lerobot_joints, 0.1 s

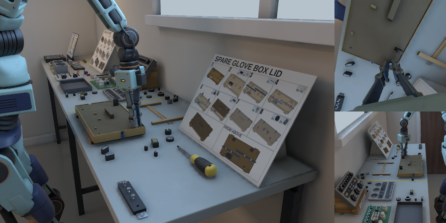R joints 54 34 30 121 -37 30 -126, 404 -206 56, 5 -5 -100, 77 64 1, 13. Torso joints 418. Base. Camera 86 -1110 422, 41 85 -33, 90 -44 -1
{"j1.pos": 53.7, "j2.pos": 34.1, "j3.pos": 30.1, "j4.pos": 121.0, "j5.pos": -36.8, "j6.pos": 30.1, "j7.pos": -125.8, "grip.pos": 9, "t1.pos": 417.7, "forward.pos": 0.0, "left.pos": 0.0, "turn_left.pos": 0.0}

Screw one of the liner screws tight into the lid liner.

{"j1.pos": 53.7, "j2.pos": 34.5, "j3.pos": 30.0, "j4.pos": 120.5, "j5.pos": -36.9, "j6.pos": 30.1, "j7.pos": -125.8, "grip.pos": 9, "t1.pos": 417.5, "forward.pos": 0.0, "left.pos": -0.1, "turn_left.pos": 0.0}
